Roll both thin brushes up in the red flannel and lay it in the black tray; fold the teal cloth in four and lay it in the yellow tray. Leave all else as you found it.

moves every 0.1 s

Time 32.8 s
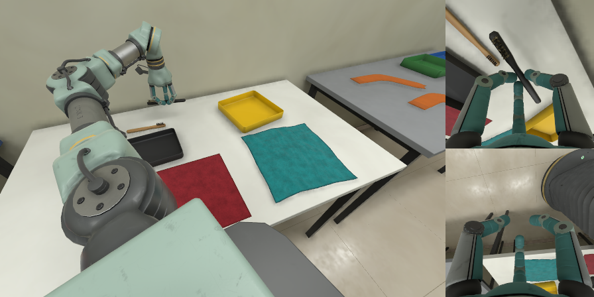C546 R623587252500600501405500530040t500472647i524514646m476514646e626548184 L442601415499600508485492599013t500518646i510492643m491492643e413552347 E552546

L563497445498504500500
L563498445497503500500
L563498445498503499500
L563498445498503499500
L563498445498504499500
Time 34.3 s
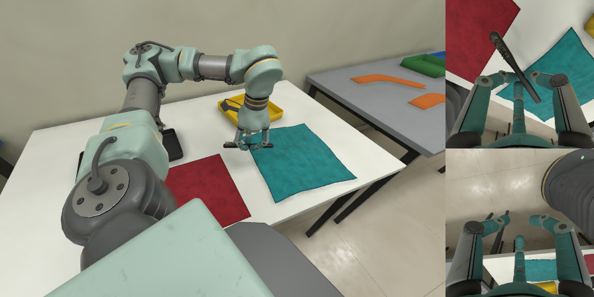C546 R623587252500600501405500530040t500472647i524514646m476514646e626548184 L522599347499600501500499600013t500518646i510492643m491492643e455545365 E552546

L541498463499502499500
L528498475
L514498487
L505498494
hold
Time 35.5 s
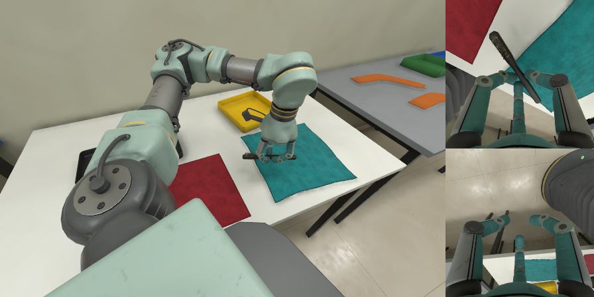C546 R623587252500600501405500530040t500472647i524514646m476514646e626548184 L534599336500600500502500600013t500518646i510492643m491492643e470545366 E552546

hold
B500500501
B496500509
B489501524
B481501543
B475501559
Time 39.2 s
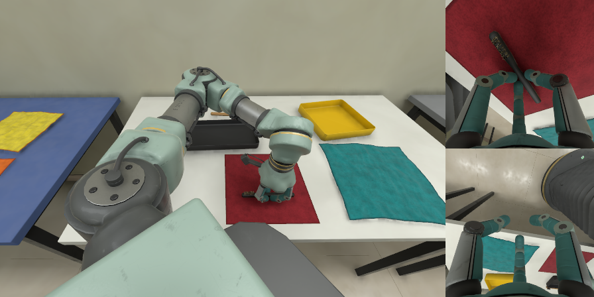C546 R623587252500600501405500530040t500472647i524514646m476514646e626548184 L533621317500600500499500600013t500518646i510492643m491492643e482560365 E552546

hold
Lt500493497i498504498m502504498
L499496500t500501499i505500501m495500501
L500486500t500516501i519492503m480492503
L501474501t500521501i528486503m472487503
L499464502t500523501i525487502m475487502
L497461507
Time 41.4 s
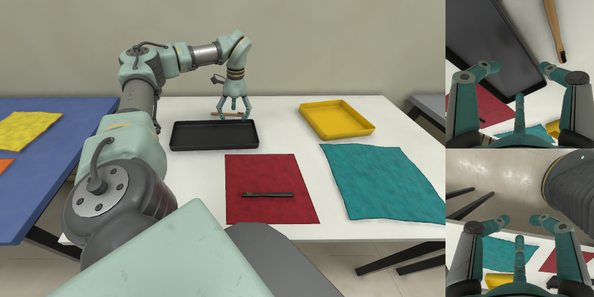C546 R623587252500600501405500530040t500472647i524514646m476514646e626548184 L509604402500600499506501600075t500545647i540477646m460477647e449547364 E552546

L481497564501502500500
L486497549
L491497533
L496497517
hold
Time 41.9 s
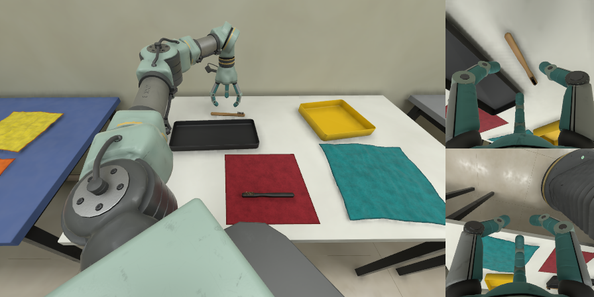C546 R623587252500600501405500530040t500472647i524514646m476514646e626548183 L503604422500600499507501600075t500546647i540477646m460477647e461545366 E552546

hold
hold
hold
hold
L501498498
L501498497
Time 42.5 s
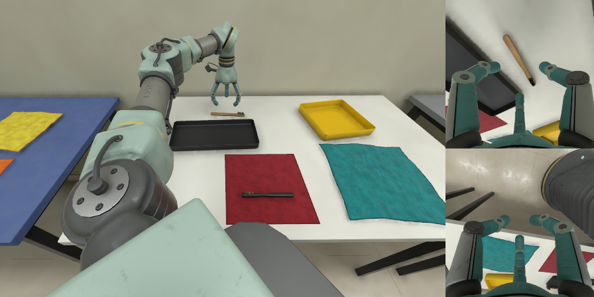C546 R623587252500600501405500530040t500472647i524514646m476514646e626548184 L503604423500600500507500600075t500546647i540477646m460477647e461545366 E552546

hold
hold
hold
L502510498500501500500t500495500i496502500m504502500
L504522497t500488500i490506500m510506500
L506532496500502500500t500487500i490506500m510506500
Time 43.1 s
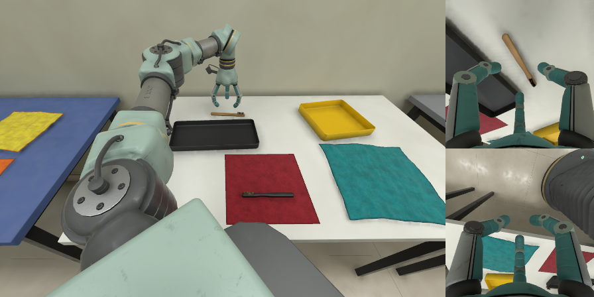C546 R623587252500600501405500530040t500472647i524514646m476514646e626548184 L504607423500600500508500600067t500540647i536479647m464479647e461547366 E552546

L506533496t500494499i490506500m510506500
L504527496t500495500i495502500m505503500
L502522497t500498500i499500500m501500500
L501517498t500494499i496502499m504502499
L500515498t500498500i498501500m502501500
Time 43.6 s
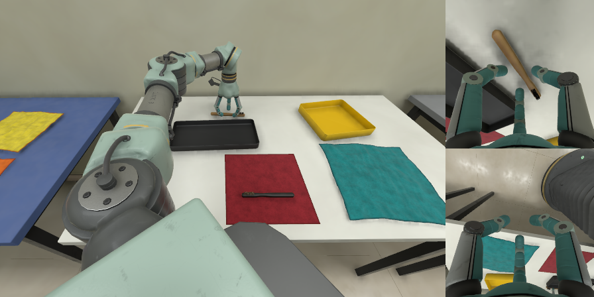C546 R623587252500600501405500530040t500472647i524514646m476514646e626548184 L506619422500600500509500600047t500531647i527484646m473484647e462553366 E552546

L500510498t500497499i496503499m505503499
Lt500501500i500500501m500500501
Lm499500500
Li501499501
hold
Lt500497501i497501501m503501501
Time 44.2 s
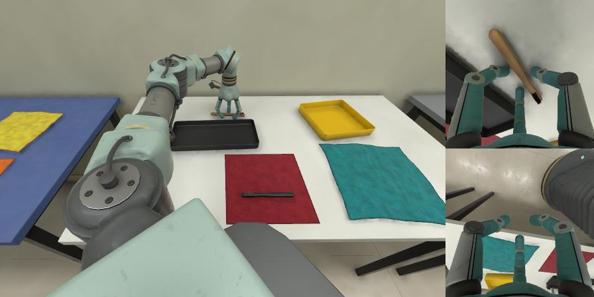C546 R623587252500600501405500530040t500472647i524514646m476514646e626548184 L506621422500600500509500600042t500529646i525486646m475486646e463554366 E552546

L499499500t500489501i490505501m509505501
L499498500t500488500m510506500
L499499501t500498499i497502499m503502499
Lt500495498i493504497m507504497
Lt500491496i490506495m510506495
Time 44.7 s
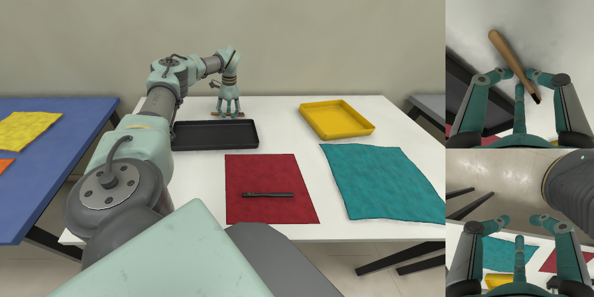C546 R623587252500600501405500530040t500472647i524514646m476514646e626548184 L506621422500600500509500600025t500521646i517490646m483490646e463554366 E552546

Lt500490497i489507495m511507495
Li493506496m507506496
L499499499i497506498m503506498
Lt500491496i500506499m500505499
L500497499i501506499m499506499
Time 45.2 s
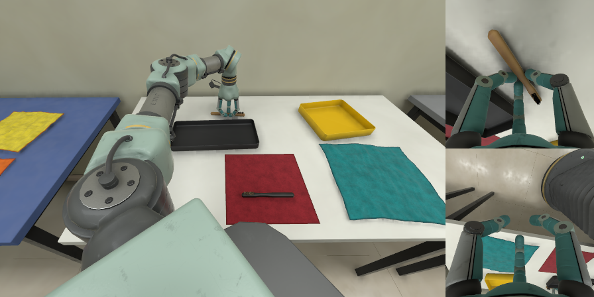C546 R623587252500600501405500530040t500472647i524514646m476514646e626548184 L506621423500600500509500600014t500519646i510491644m490491644e463554366 E552546

L500486499
L500472499
L500457498
L501450493t500490496i502507500m499506500
L506457477
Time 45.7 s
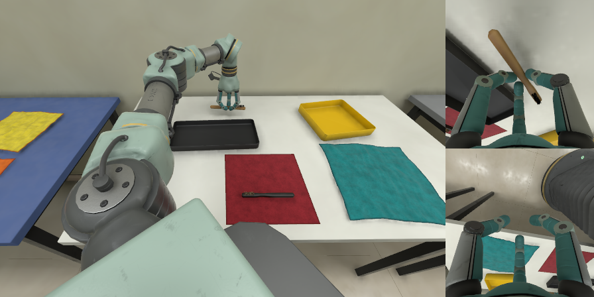C546 R623587252500600501405500530040t500472647i524514646m476514646e626548183 L506610422500600500509500600015t500520646i510492644m490492644e462549366 E552546

L512470457500499500500
L517485438500498500500t500491496i496504497m504504497
L520494428500497500500
L522499422
L524501420500498500500m502505498
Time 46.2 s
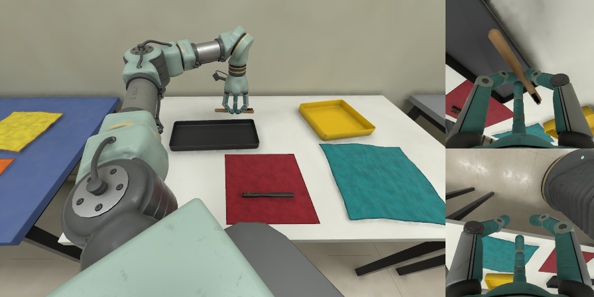C546 R623587252500600501405500530040t500472647i524514646m476514646e626548184 L513603399500600501507499600014t500520647i509492643m491492643e450546364 E552546

L524501420499498500500
L524501420499497500500
L523501420499497500500e515501503
L524501420499497500500e523499504
L524501420
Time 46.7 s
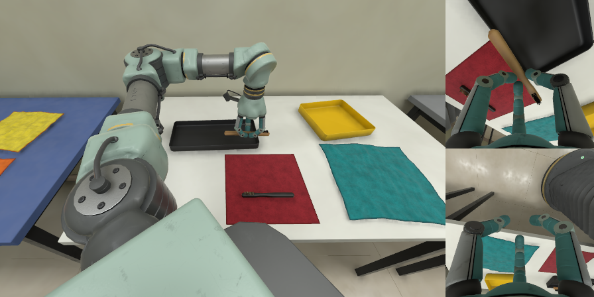C546 R623587252500600501405500530040t500472647i524514646m476514646e626548184 L522604365500600501503499600014t500520646i509492643m491492643e452547365 E552546

L524501420499498500500
L523501421499498500500
L521503426499497500500
L517512440
L512522457
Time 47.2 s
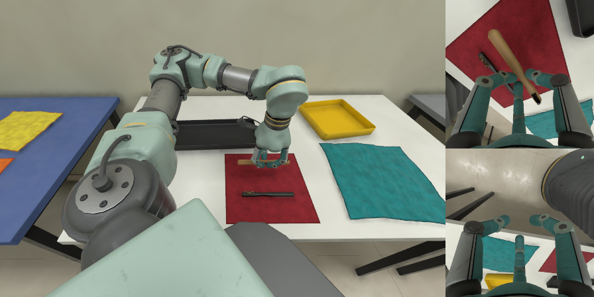C546 R623586252500600501405500530040t500472647i524514646m476514646e626547184 L532605334500600501500499600014t500520646i509492643m491492643e470548367 E552546

L506531477
L502534490
L499531498
L499523500
L499513500
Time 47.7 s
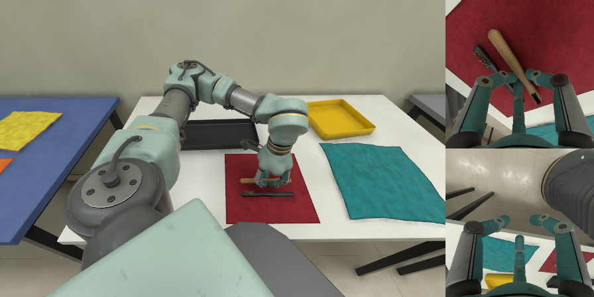C546 R623586252500600501405500530040t500472647i524514646m476514646e626547184 L533618328499600500500500600014t500520646i509492643m491492643e475556366 E552546

hold
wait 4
L499499500
hold
L498499500
hold
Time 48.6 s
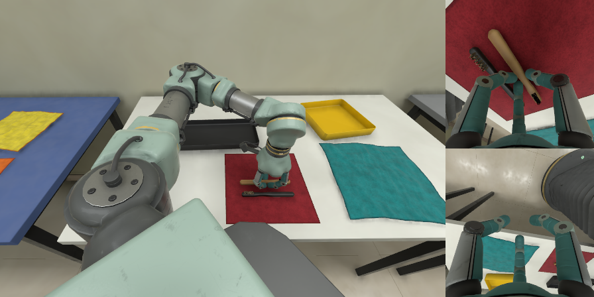C546 R623587252500600501405500530040t500472647i524514646m476514646e626547184 L533620328500600500500500600014t500520646i509492643m491492643e474557366 E552546

hold
hold
L500498499t500493498i498504499m502503499
L500495499t500498499i499501499m501501499
L500484499t500501500i501500500m499500500
L500472499t500502500i502499500m498499500
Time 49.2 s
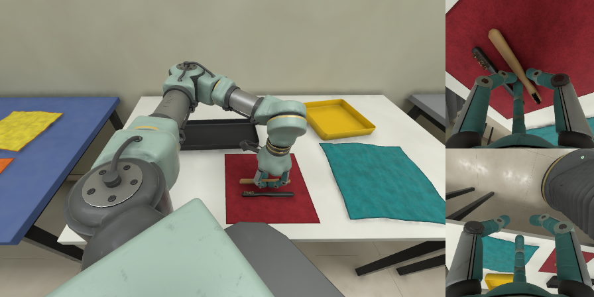C546 R623587252500600501405500530040t500472647i524514646m476514646e626547184 L533617328500600500500500600016t500522647i510491644m491491643e474557366 E552546

L503461498500501500500t500503499i503498500m497499500
L509458494500504500500t500504499i504498500m496498500
L525461486500515500500t500506500i510496502m490496502
L541467477500527500500t500504500i510497502m489496502
L555473470500536500500i509497502m491497502
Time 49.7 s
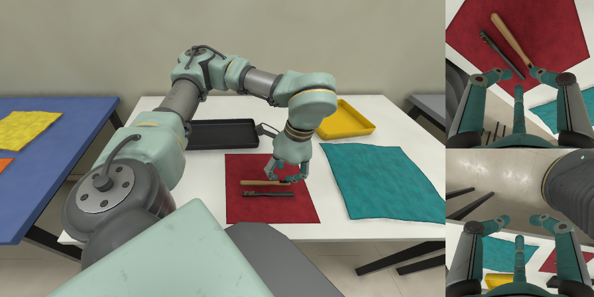C546 R623586252500600501405500530040t500472647i524514646m476514646e626547184 L543602323500600500519500598034t500528646i519487645m481487645e483547365 E552546

L559476467500538500500m494499502
L552481471500533500500i503499501m497499501
L539485477500526499500i502500501
L522491487500515499500
L509495494m499500500
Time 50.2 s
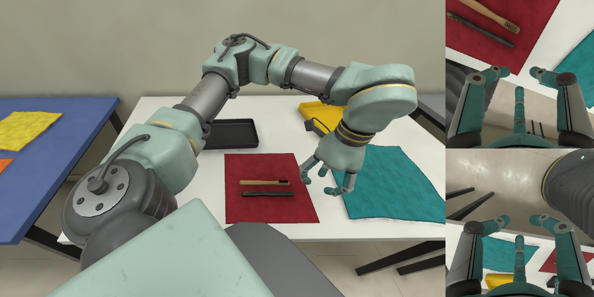C546 R622587252500600501405500530040t500472647i524514646m476514646e625547184 L560595313500600500556500583039t500528646i524486647m476486646e506539358 E552546

hold
hold
hold
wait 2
B500500502
B498499510
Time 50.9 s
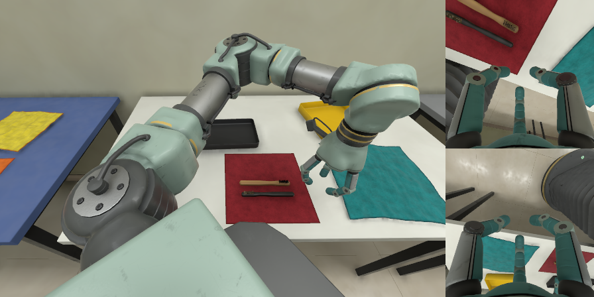C546 R622587252500600501405500530040t500472647i524514646m476514646e626547184 L561595313500600500556500583040t500528646i524486647m476486646e506539357 E552546

B497499521
B494498533
B493497543
B491496553
B490496562
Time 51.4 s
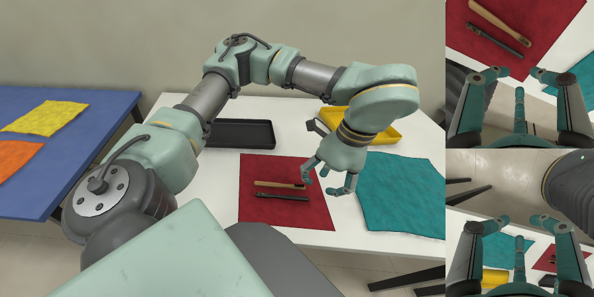C546 R622586252500600501405500530040t500472647i524514646m476514646e626547184 L561595313500600500556500583040t500528646i524486647m476486646e506539357 E552546

B489495570
B488494577
B487494582
B486494586
B486494588
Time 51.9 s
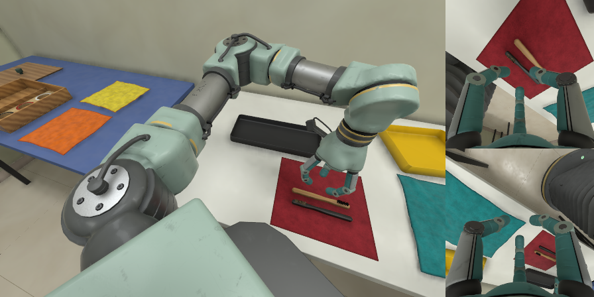C546 R622587252500600501405499530040t500472647i524514646m476514646e625547184 L561595313500600500556500583040t500528646i524486647m476486646e506539357 E552546

B486493588
B486494586
B486494583
B487495579
B488495573
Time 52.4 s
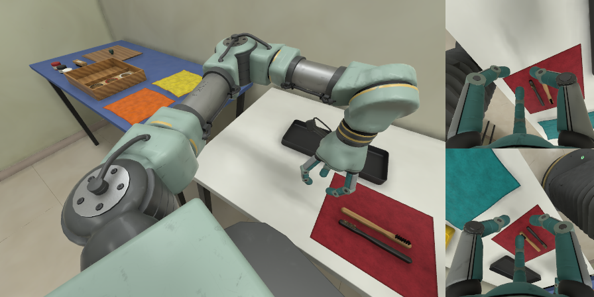C546 R623587252500600501405500530040t500472647i524514646m476514646e626547184 L561595313500600500556500583040t500528646i524486647m476486646e506539357 E552546

B490495565
B491496556
B493496547
B494498536
B496498525
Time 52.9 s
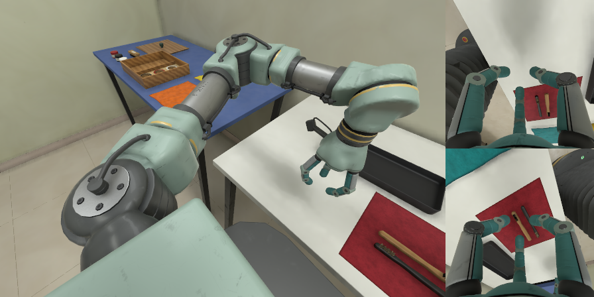C546 R623587252500600501405500530040t500472647i524514646m476514646e626547184 L561595313500600500556500583040t500528646i524486647m476486646e506539357 E552546

B497499513
hold
hold
hold
hold
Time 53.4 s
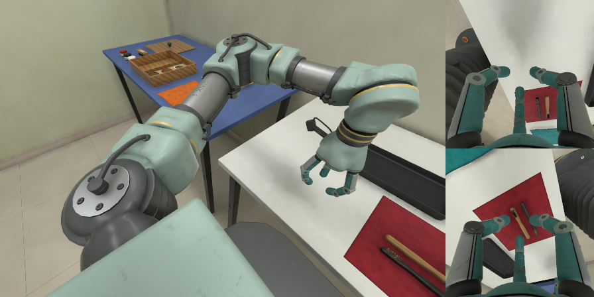C546 R623587252500600501405500530040t500472647i524514646m476514646e626547184 L561595313500600500556500583040t500528646i524486647m476486646e506539357 E552546

hold
hold
E491500
E468500
E435500
E400500
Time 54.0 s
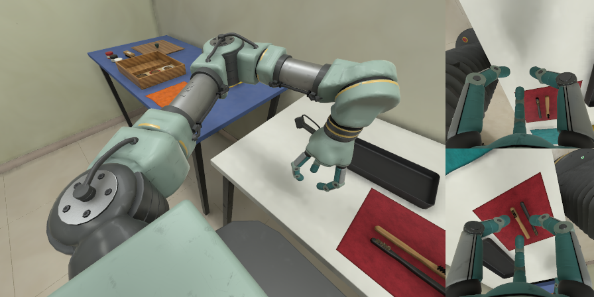C546 R620587263500600501402500521040t500472647i524514646m476514646e629547196 L553595318500600500549500587040t500528646i524486647m476486646e495539358 E547546

E371500
E352500
E347500
E355500
E378500
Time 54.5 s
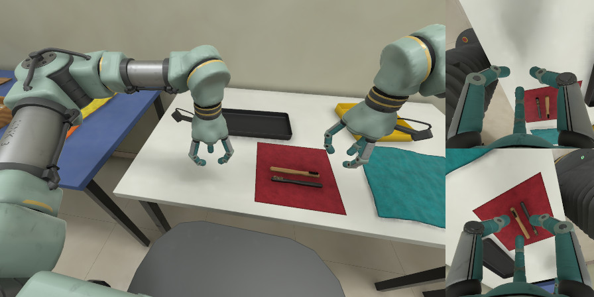C546 R570587333499600500411500454040t500472647i524514646m476514646e621547288 L483595333500600500481500598040t500528646i524486647m476486646e414539325 E507546

E411500
hold
hold
hold
hold
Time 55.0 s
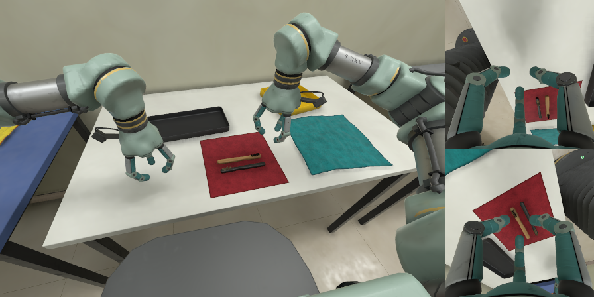C546 R536587350499600500430500429040t500472647i524514646m476514646e597547322 L453595323500600500452500588040t500528646i524486647m476486646e389539295 E489546

hold
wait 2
R502504494501493500500 L511502499501501500500
R505511490503484499500 L523505500502503501500
R508519483504474498500 L542510500504506502500
R511524480505468498500 L554513501505507502500
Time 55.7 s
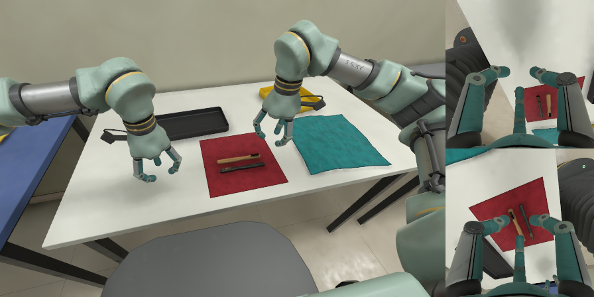C546 R537590348500600503441502419040t500472647i524514646m476514646e600549321 L459597324499600502455498589040t500528646i524486647m476486646e394540299 E489546

R512526478505464498500 L564515501505508502500
R513527478506463498500 L567516501505508502500
R512527477506463498500 L566516501506508502500
R511526477506464498500 L561515500506508502500
R509522480504469499500 L549512500505507501500
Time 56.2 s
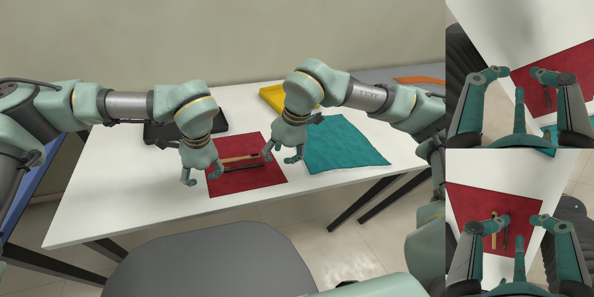C546 R542602339500599511491511401040t500472647i524514646m476514646e609554314 L486604324496599510466489593040t500528646i524486647m476486646e419543311 E489546

R506516485503476499500 L536508500504505501500
R503509491502486499500 L519504500
L508501499501501500500
hold
L499499499
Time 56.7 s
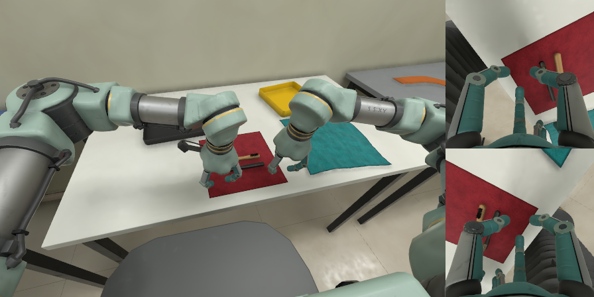C546 R543607335498599514513514402040t500472647i524514646m476514646e612555311 L496607325496599513470486594040t500528646i524486647m476486646e428544313 E489546

hold
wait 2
R499498499
R498498499 L498499499
hold
hold
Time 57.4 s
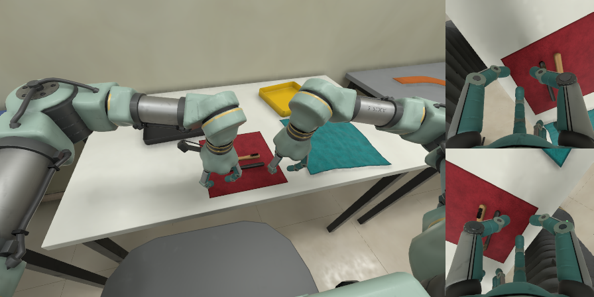C546 R543606335498599514513514402040t500472647i524514646m476514646e612555311 L495607325496599513470486594040t500528646i524486647m476486646e428544313 E489546

R499498499
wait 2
R499512498 L499512497
R500524498500501500500 L499524497
R500532498 L499531496
R500527499 L500527498
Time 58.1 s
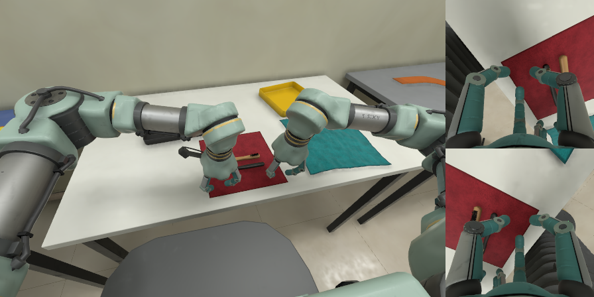C546 R543613335498599514512514402040t500472647i524514646m476514646e612559311 L495613324496599513470486594040t500528646i524486647m476486646e428548314 E489546

R500522499 L500521498
R499517498 L499517498
R499511498 L499510498
hold
hold
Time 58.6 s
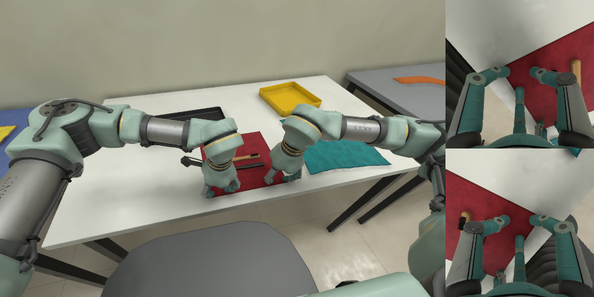C546 R543620335498599514512514402039t500472647i524514646m476514646e612563311 L495620324496599513470486594039t500528646i524487646m476486646e428553314 E489546

hold
R497500497t500505500i497499501m503499501 L503500499t500497500i497501500m503501500
R495500495t500506500i496498501m503498501 L506501498t500496500i496502500m503502500
R494500495t500506499i496498500m504498500 L507501498t500496500m503502500
R494501495t500506500i495498500m504498500 L505500498t500496501i496501501m503502501
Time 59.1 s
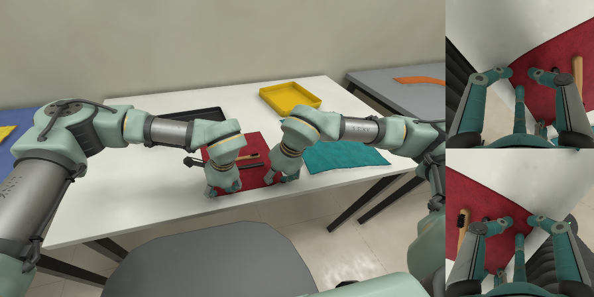C546 R542620334498599514512514402029t500478646i521511646m480511646e611563311 L497620324496599513470486594030t500524646i520490646m480489646e430553314 E489546

R495500496t500505500i495498500m504498500 L504500498t500496500i497501501m503501501
R495500496t500505500 L503500498t500495500i496501501m503501501
R496500496t500505500i496499501m503498501 L504500498t500495500i496501501m503502501
R496500496t500505500i496499501m503498501 L504500498t500495500i496501500m503502500
R496500496t500505500i496499501m503498501 L504501498t500495500i495501500m504502500
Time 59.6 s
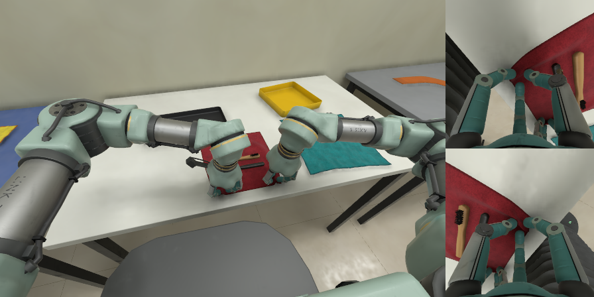C546 R541620333498599514512514402014t500487647i514507647m486508646e610564312 L499620324496599513470486594017t500516647i515493646m486492646e432553314 E489546

R496500496t500505500i495499500m504498500 L503501498t500495500i495501500m504502500
R496500496t500505500i495498500m504498500 L503500498t500495500i496501501
Rt500505500i495498500m504498500 L502500499t500495500i497501501m503501501
R498500497t500505500i496498500m504498500 Lt500495500i496501501m503501501
Rt500505499i496498500m504498500 Lt500495500i496501501m503501501
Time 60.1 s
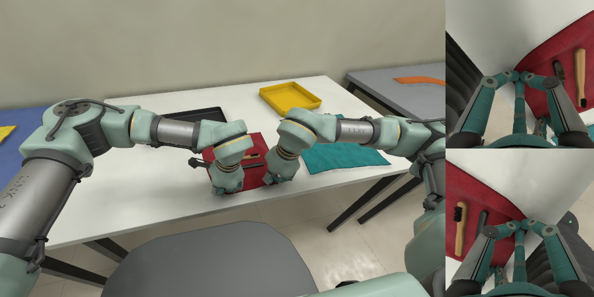C546 R540620332498599514512514402002t500492648i509504647m492505647e609564313 L500620323496599513470486594003t500509647i508496647m491495646e433554315 E489546

Rt500507499i495498500m504498500 Lt500495500i496502500m504502500
R499499499t500502499i499500500m504497500 L499499499t500494500i495502500m504502500
R499494499m505497499 L499494499t500493499i499500500m505503500
R499488498m506497499 L499488498t500498498i499500499m506503499
R500484493t500504498i497499498m503499498 L501485493m507503499
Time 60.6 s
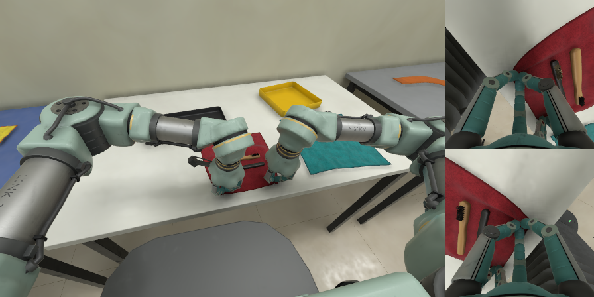C547 R539618332498599514512514402001t500493648i510505648m495503648e609563313 L500618323496599513470486594000t500506648i509495648m493496648e433552314 E489546

R502484487t500512494i485493492m513493492 L502485487t500493496i491505495m508504495
R503489482t500520488i475487483m523487482 L503489483t500482491i480511487m519511486
R504493482t500525483i469483475m529483474 L503492483t500475485i471516478m528516476
R502496488 L502495488t500474483i469518474m531517472
R501497494
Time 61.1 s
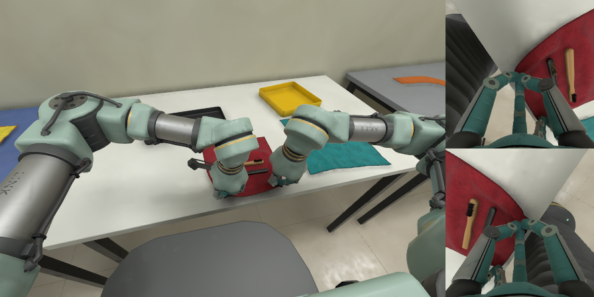C546 R541615327498599514512514402000t500494647i509505647m495503647e611561312 L501615318496599513470486594000t500503646i507495647m493496648e434550315 E489546

Lt500476484m531518473
hold
hold
hold
hold
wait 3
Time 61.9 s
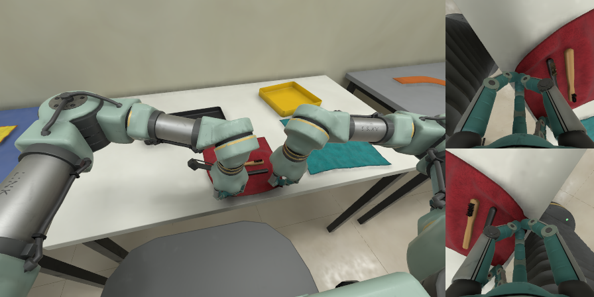C546 R541614326498599514512514402000t500494647i509505647m495503647e611561312 L502615317496599513470486594000t500502646i507494647m493496648e434550315 E489546

hold
hold
hold
hold
hold
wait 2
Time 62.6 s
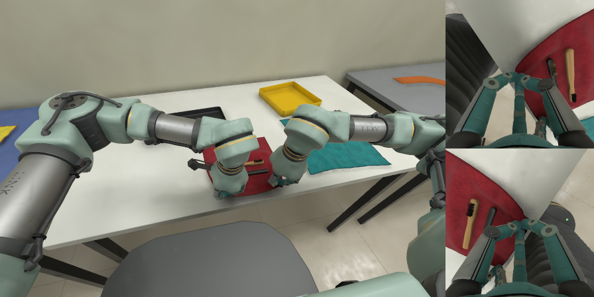C546 R541615326498599514512514402000t500494647i509505647m495503647e611561312 L502615317496599513470486594000t500502646i507494647m493495648e434550315 E489546

hold
hold
hold
hold
hold
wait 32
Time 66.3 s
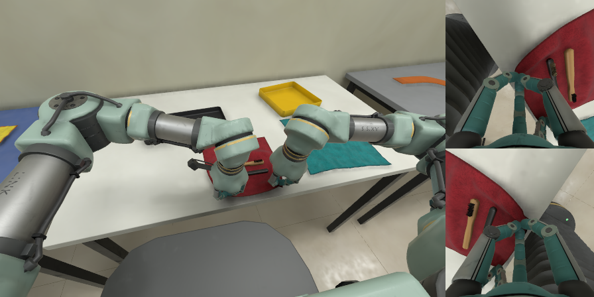C546 R541615326498599514512514402000t500494647i509505647m495503647e611561312 L502615317496599513470486594000t500502646i507494647m493495648e434550315 E489546

hold
hold
hold
hold
hold
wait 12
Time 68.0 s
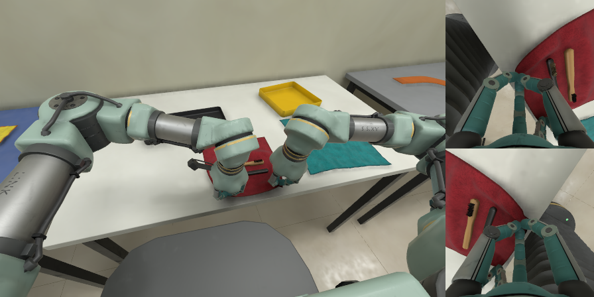C546 R541615326498599514512514402000t500494647i509505647m495503647e611561312 L502615317496599513470486594000t500502646i507494647m493495648e434550315 E489546

hold
hold
hold
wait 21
R497491506499500500500 L498491506499500500500
R496483515 L496483515498500499500
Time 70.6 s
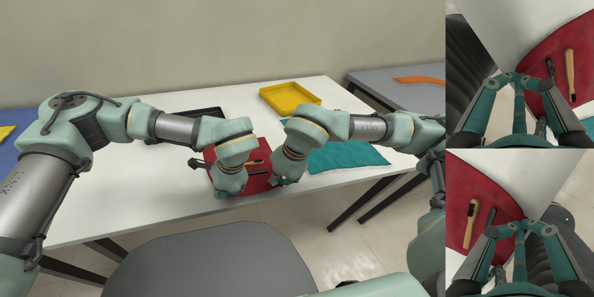C546 R540614327498599513512513402000t500494647i509505647m495503647e611561312 L501614318496599513470486595000t500502646i507494647m493495648e434550315 E489546

R494477524498500500500 L494477524498500499500
R493477527497500499500 L493478527497500499500
R492483529496500499500 L493483530497500499500
R493490531496500499500 L493490531496500499500
R493498531496500499500 L492497531496500499500
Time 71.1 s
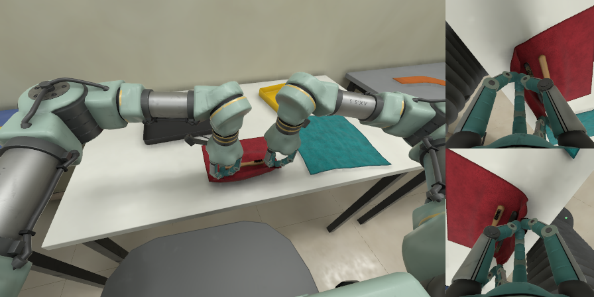C546 R538607340499600508512508401000t500494647i509505647m495503647e606556316 L499607331497600508470492595000t500502646i507494647m493495648e432544314 E489546

R493503531497500499500 L493503530
R493506528498500499500 L493506527498500500500
R494508525 L494509525499500500500
R495510522499500500500 L495510522499500500500
R495511520499500500500 L495511521499500499500
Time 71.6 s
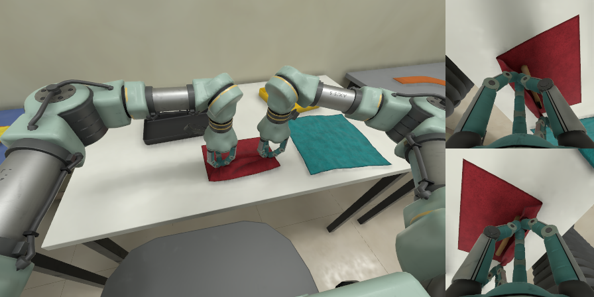C547 R536610351500600504512504401000t500494647i509505647m495503647e600556320 L497610342497600504470495595000t500502646i507494647m493495648e433546314 E489546

R496512518 L496512518
R496513516 L495514516
R497515513 L496515513500500500500
R497515510 L497514510
R498510505 L498510505
